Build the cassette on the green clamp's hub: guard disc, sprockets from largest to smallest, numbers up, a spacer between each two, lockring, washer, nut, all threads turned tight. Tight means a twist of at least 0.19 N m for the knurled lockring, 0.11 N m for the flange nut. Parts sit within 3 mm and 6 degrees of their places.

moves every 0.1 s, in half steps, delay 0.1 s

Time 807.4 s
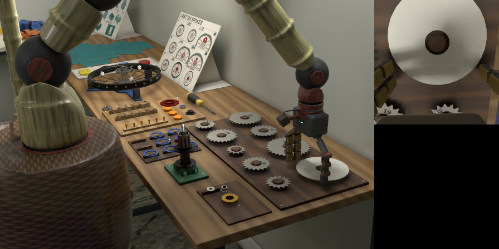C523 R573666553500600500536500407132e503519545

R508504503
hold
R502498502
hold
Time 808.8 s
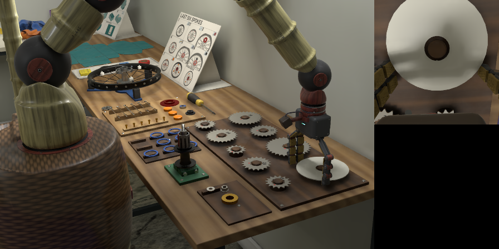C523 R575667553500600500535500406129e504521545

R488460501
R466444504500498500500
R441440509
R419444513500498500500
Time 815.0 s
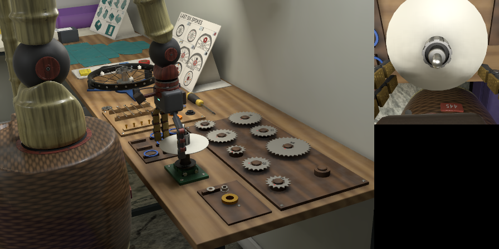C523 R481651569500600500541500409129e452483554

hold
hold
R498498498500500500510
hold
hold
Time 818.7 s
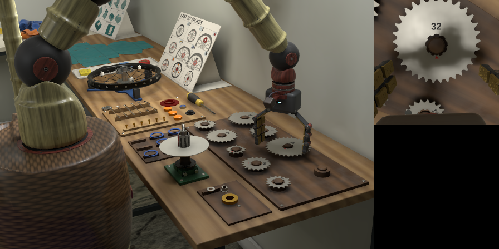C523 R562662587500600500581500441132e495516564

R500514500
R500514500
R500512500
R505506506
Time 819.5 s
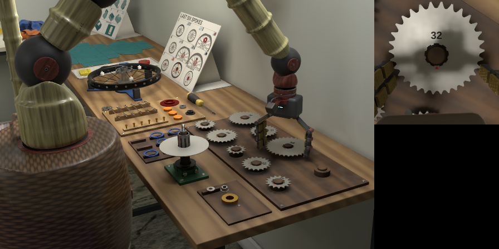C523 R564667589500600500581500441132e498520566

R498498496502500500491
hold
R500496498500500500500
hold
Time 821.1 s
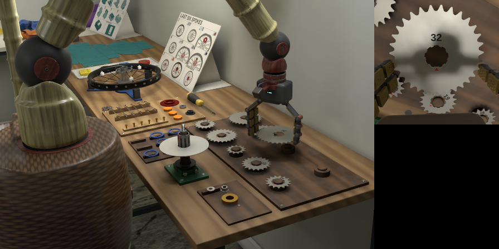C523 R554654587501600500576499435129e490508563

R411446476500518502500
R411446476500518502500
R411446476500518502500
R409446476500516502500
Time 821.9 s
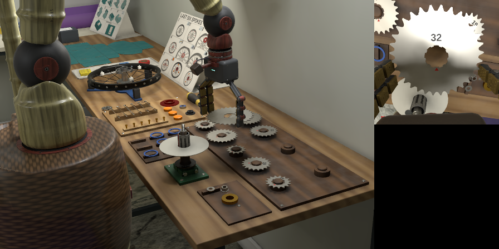C523 R516633577501600500557500418129e459483553

R401472475500518502500
R398482473500518504500
R400490473500516504500
R417508477500512502500
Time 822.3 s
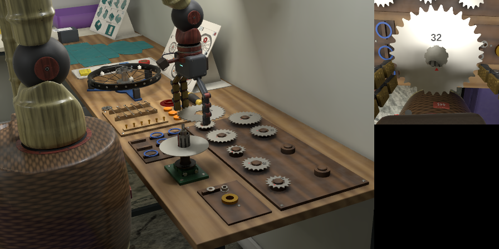C523 R493629572501600500544500410129e439474546

R436528483500508502500
R465544490e530510519
R487550495
R500540496
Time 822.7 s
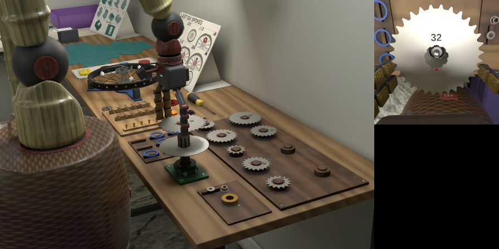C523 R484637570499600500541500409129e442476549

R500524496
R496506496
hold
hold
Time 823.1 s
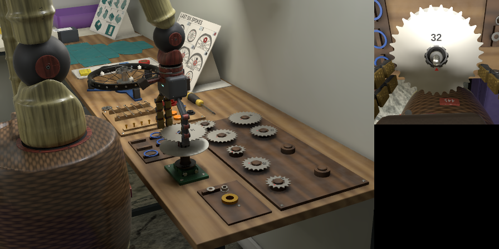C523 R484641570499600500541500409129e445478550

hold
hold
R502500498500498498500
R504502498
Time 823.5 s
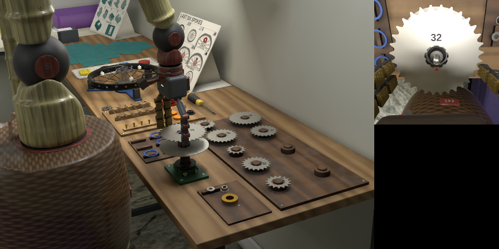C523 R484641570500600500542500409129e445478550

R502502498500498500500
R500500498500498500500
hold
R498498496
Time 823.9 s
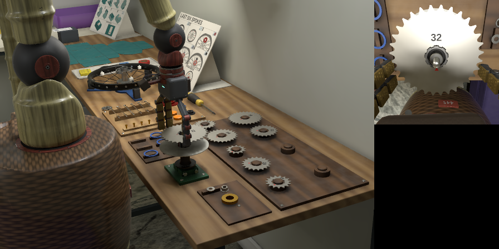C523 R485642570500600500543500410129e446478551

hold
R498500498
R498504498
R498508498
R500496498
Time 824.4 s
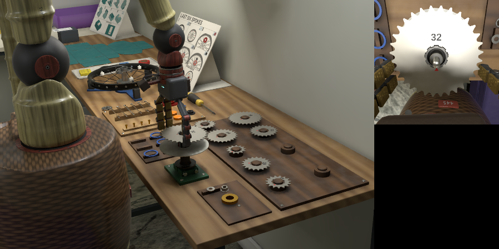C523 R485642570501600500543500410130e446478551

hold
R500496498
hold
hold
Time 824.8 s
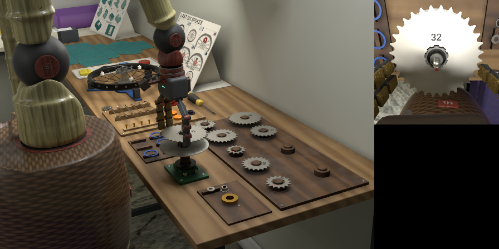C523 R485642570500600500543500410129e446478551

hold
R500496498502498498500
R498496496504496496500
R498498496503496494500
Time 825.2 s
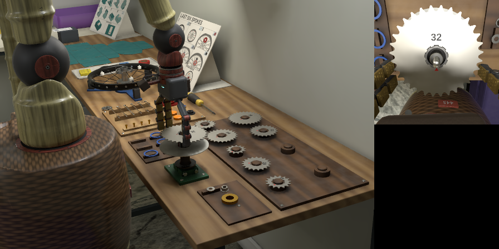C523 R484642570501600500544500410129e445478550

hold
R500498498502500498500
hold
R500498498
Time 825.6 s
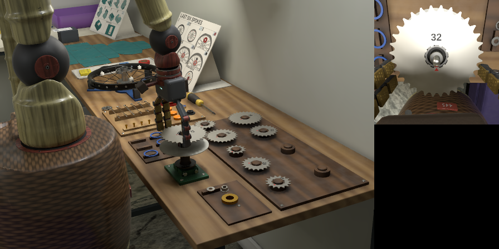C523 R484642570503600502545500411129e445478550

R498502498
R498506498
R498508498
R498508498
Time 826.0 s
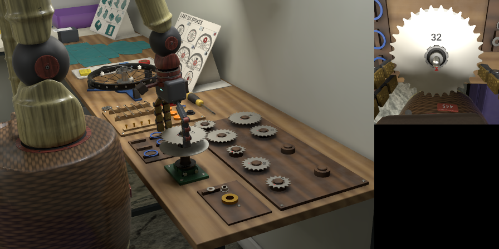C523 R484644570503600502545500410129e446479551

R498508498
R498508496
R498508496
R498508496
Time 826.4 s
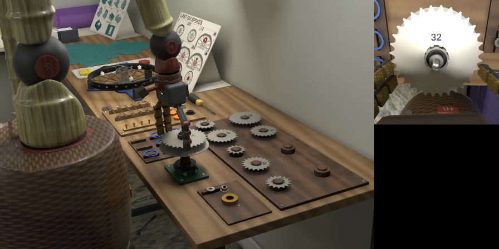C523 R484646570503600502545500410129e448480551

R498508496
R498508496
R498508496
R498506496
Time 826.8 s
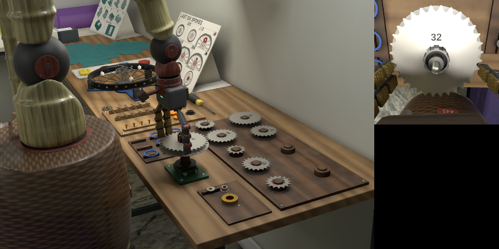C523 R484649570503600502545500411129e450482553

hold
hold
hold
R498498496500500500510
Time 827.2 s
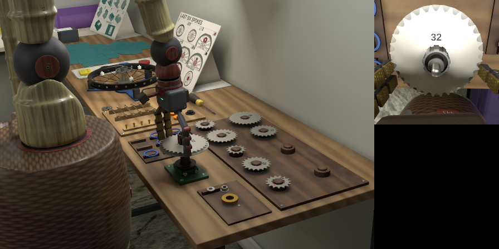C523 R484650570503600502545500411129e451483553

hold
R496496496
R489494493
R485486490
R489466491
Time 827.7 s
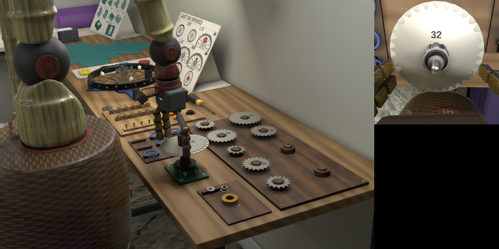C523 R483649569503600502545500411132e451482553

R496442496
R500422498
R497418506500500500460
R481432530500500502460
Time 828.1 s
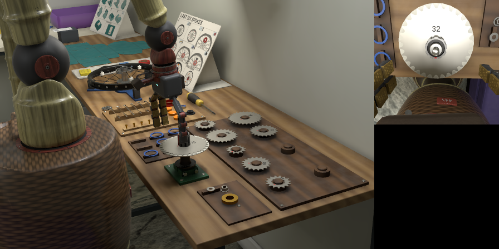C523 R482635569504600502545500411132e436474546

R466454556498502502460
R454476576
R449492584500502504460
R447504585500502504460
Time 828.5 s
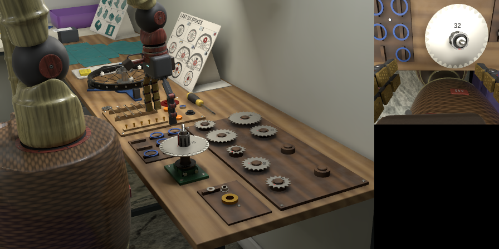C523 R475629581504600500544499410118e430472546

R449514580500502504460
R455540568502502504460
R466564552502502504460
R479586527502502504464
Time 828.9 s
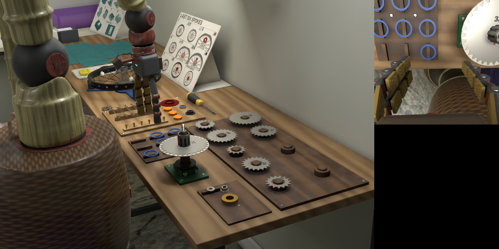C523 R465637597502600499542498409077e433476560

R491592509502502504500
R496586498
R498572496502502502500
R498552496
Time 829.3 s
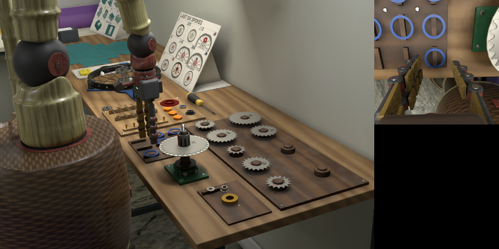C523 R464653599500600499541499409050e442485572

R498534496
R498514496
hold
hold
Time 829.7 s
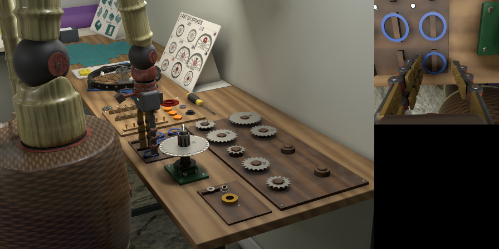C523 R464660599500600500540500409050e446491577

R498506502
R499514506
R498516504
R498512500
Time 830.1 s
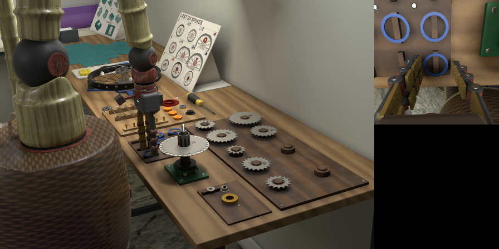C523 R464662600500600500540500409050e447493580

R498506496
hold
hold
R498498498500500500488
hold
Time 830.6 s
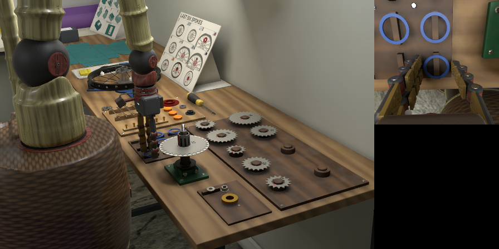C523 R464664600500600500540500409050e448494580

hold
hold
hold
hold
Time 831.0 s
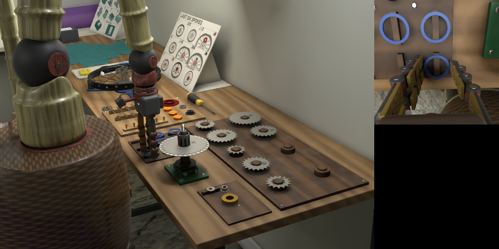C523 R464664600500600500540500409044e448494580

hold
R500496498502500500493
R500494498502500500504
R500484496
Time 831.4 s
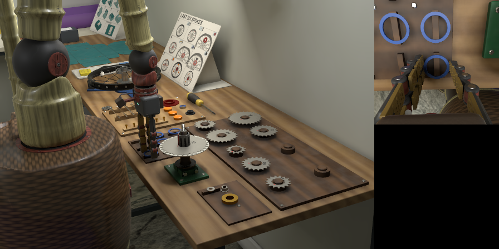C523 R464664600500600500540500409043e448494580

R500468496
R505444491
R513424486
R522410477
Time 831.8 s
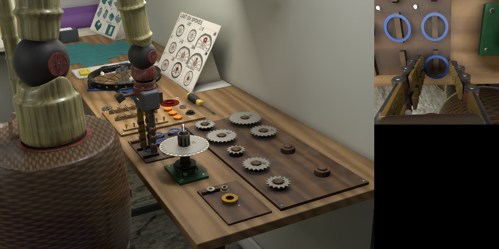C523 R464658599500600501540501409043e445489576

R529404469
R532402464
R536404462
R543414455
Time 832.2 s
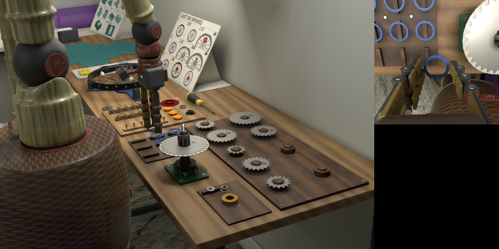C523 R470636593500600502540501409043e434475555

R552428444
R563452432
R568478426
R561506433
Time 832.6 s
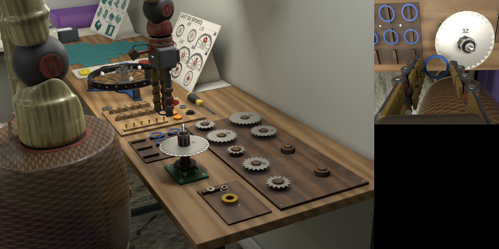C523 R482624581499600502540502409043e432471546

R546526448
R525542471
R507548487
R500540496
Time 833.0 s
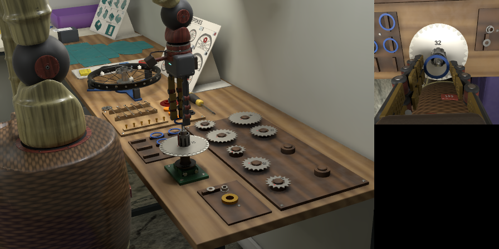C523 R490629573499600501540501408043e438474547

R498524496
R498510496
hold
R500498498
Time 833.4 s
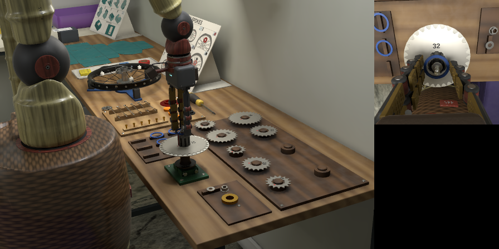C523 R490635572500600500540500409043e443476549

hold
R500498498
R500502498
R500506496
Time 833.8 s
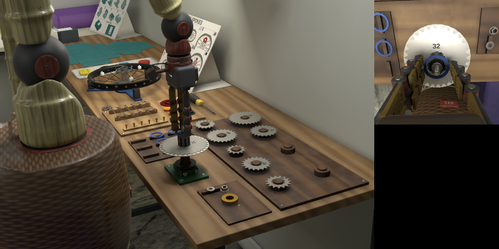C523 R490635572500600500540500409043e443476549

hold
R500500498
R500498498
hold
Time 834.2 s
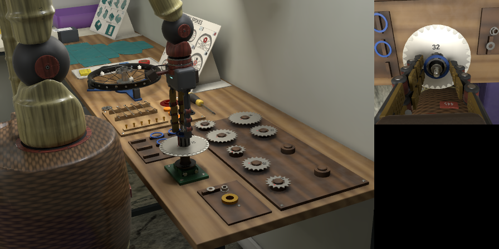C523 R490637572500600500540500409043e445477550

R500502498
R498508498
R498510498
R498510498
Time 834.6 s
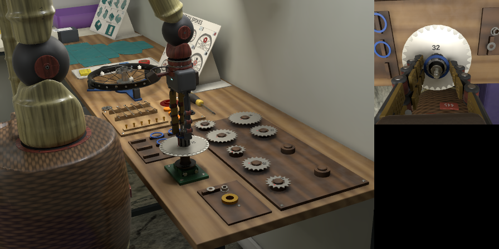C523 R490638572500600500540500409043e445478550

R500508498
R500508498
R500508498
R498510498
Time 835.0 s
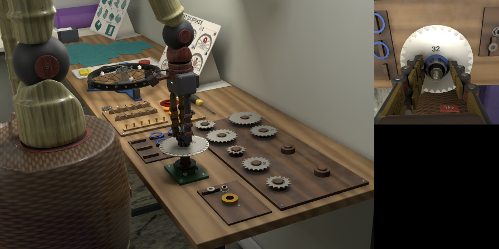C523 R490641572500600500540500409043e448479551

R498510498
R498510498
R498508498
R498508498
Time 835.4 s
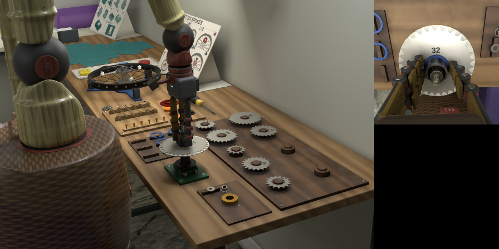C523 R490643572500600500540500409043e450480552

R498506498
hold
R500498498
hold
R500498498500500500510
hold
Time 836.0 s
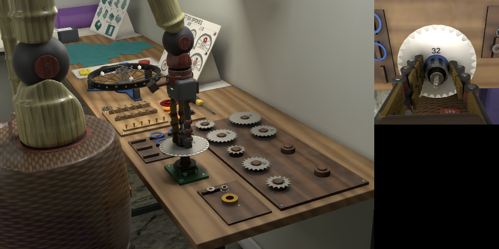C523 R490644572500600500540500409043e451481553

hold
hold
hold
hold
R498496496
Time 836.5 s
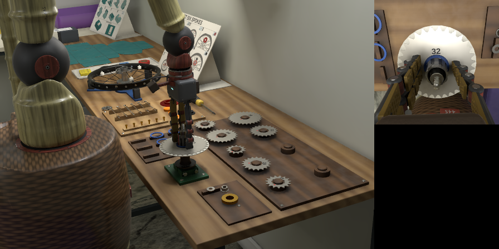C523 R490644572500600500540500409053e451481553

R498478496
R500450498
R500426498
R498414498500500500540
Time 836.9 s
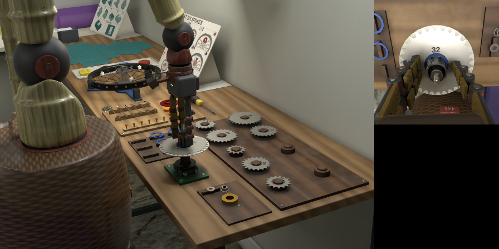C523 R490638572500600500540500409053e444477549

R512424519500498500540
R532444551500492500540
R549472577498490502540
R554494588500490502540
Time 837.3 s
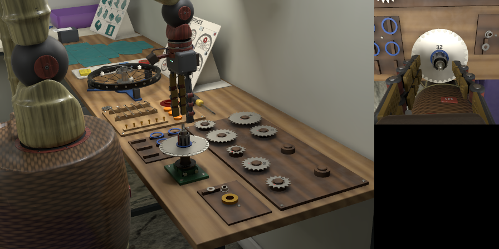C523 R493625577501600500543500410056e438473547

R554510588500490502540
R552516585502488500540
R550524583502488498540
R550530583502490498538
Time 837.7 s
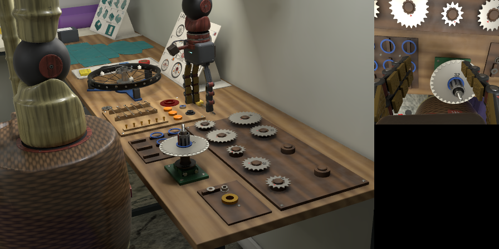C523 R505626596499600499550499413089e449478559

R550536583502490500500
R552538583504490500500
R552540583504488498500
R550538581504488498500
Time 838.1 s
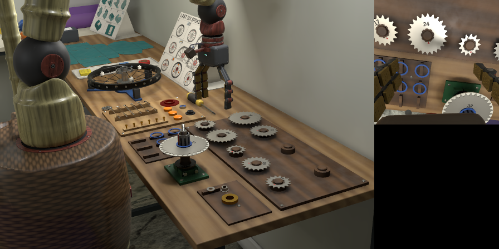C523 R516634614499600499556500417123e460488571

R548538581502490498500
R550538581502490498500
R550540583502488500500
R552540581504488500500
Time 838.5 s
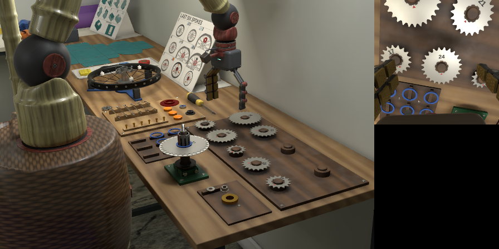C523 R528643634499600499563499422126e472504587

R552538581504490498500
R549538579504490498500
R542542570504492498500
R532550553502494498500
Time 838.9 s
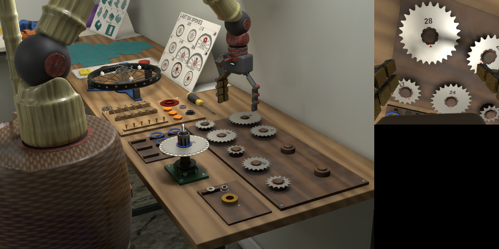C523 R539652651499600499569500428127e479519597

R519546528
R507534509
R500516498
hold
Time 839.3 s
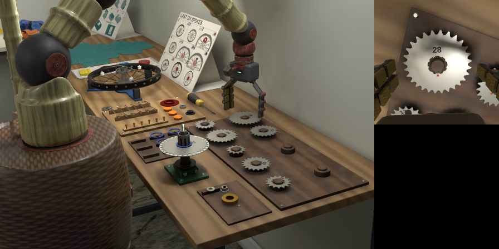C523 R543661657500600499570500429126e482527601

hold
hold
R502506500
R506512499
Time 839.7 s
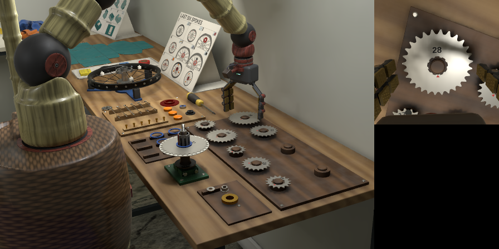C523 R542662657500600500570500429126e482528601

R504514498
R500508498
R498502498
hold
